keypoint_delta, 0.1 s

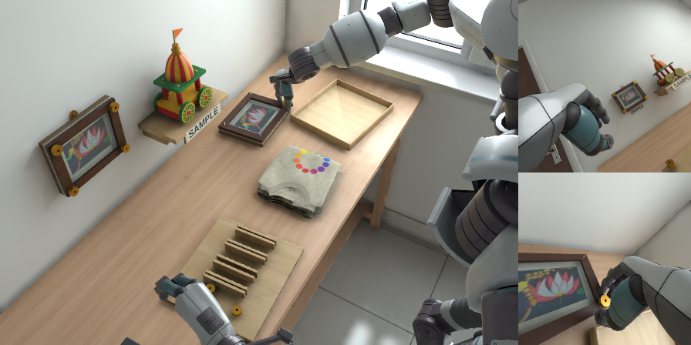R 80 1060 1417, 2 100 1, -25 0 97, 36, tips 21 30 154, 34 86 155, 9 86 155. L -171 866 517, -56 64 53, 46 77 -44, 24, tips 21 -35 153, 30 -80 155, 6 -80 155. Base. Camera 1112, -1 71 71, 100 1 0

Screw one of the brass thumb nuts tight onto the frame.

R502499501515499513477499484t500500500i500500500m500500500 L500499500498497502502504498t500500500m500500500
